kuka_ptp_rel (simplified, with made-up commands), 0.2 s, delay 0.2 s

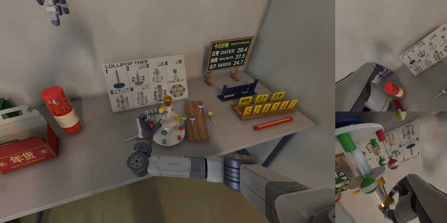R joints 40 18 -74 91 -61 -95 -24, 594 -153 192, 38 -81 45, 93 33 -18, 16, tips 14 26 124, 15 69 125, 7 45 63, -10 42 56, -22 41 51. L joints 117 18 -74 67 76 -98 47, 623 80 547, 0 0 -100, -100 0 0, 96, tips 15 12 123, 21 -106 124, 4 -106 125, -13 -107 122, -28 -104 102. Torso joints 693. Base. Head -18 42. Camera 129 -26 630, 70 -23 -67, -31 -95 0

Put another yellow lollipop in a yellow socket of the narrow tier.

R: PTP_REL {A1 -0.88, A2 -1.91, A3 1.41, A4 0.81, A5 2.31, A6 -0.42, A7 0.93}
R: GRIP(22.1)
R: SET_thumb({thumb_x -0.1, thumb_y -1.0, thumb_z 0.0})
R: SET_middle({middle_x 0.0, middle_y -2.0, middle_z 6.0})
R: SET_ring({ring_x 0.6, ring_y -1.8, ring_z 5.9})
R: SET_little({little_x -0.1, little_y -0.6, little_z 3.6})
L: PTP_REL {A1 0.03, A2 -0.06, A3 0.00, A4 -0.02, A5 -0.01, A6 -0.02, A7 0.03}
